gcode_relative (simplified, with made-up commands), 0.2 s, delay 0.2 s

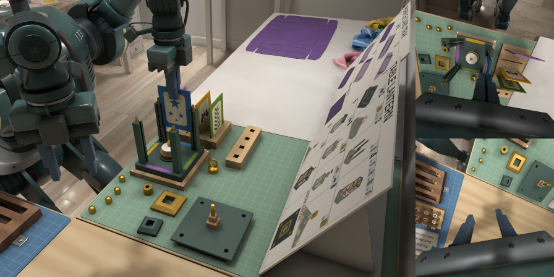R 376 -276 202, 0 0 -100, 82 58 0, 45. L 379 48 177, 0 0 -100, 1 100 0, 2. Base. Camera 761 -589 563, -35 74 -57, 91 41 -3

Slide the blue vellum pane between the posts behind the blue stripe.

T2 G91 G1 X0.3 Y0.3 Z-16.3 A0.0 B0.0 C0.0 S3.9
